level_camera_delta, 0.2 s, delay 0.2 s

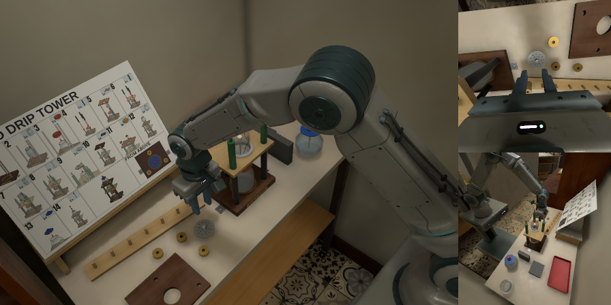R -120 738 561, 0 100 -1, -69 -1 -73, 30. Camera 844, -5 70 71, 100 7 0

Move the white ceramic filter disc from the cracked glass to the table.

R512393515500500500488
